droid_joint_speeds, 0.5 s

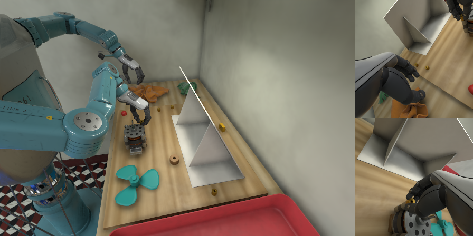R joints 69 -1 -82 94 27 -115 109, 450 36 115, 0 1 -100, 88 -48 0, 8, tips 15 35 124, 24 57 125, 6 59 126. L joints 103 84 -109 128 65 -46 30, 428 312 167, 0 0 -100, -92 39 0, 32, tips 15 -23 124, 24 -71 125, 6 -70 125. Torso joints 317. Base. Camera 482 -543 547, 16 79 -60, 98 -20 1

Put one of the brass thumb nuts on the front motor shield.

[0.49, -0.35, -0.45, -0.75, 1.13, 0.01, 1.30, 1.00, 0.000, 0.000, 0.000, 0.000, 0.000, 0.000, 0.000, 0.000, 0.000, 0.00, -0.01, 0.00, 0.00, -0.01, 0.00, 0.01, 0.66, 0.000, 0.000, 0.000, 0.000, 0.000, 0.000, 0.000, 0.000, 0.000, 0.001, 0.000, 0.000, 0.000]
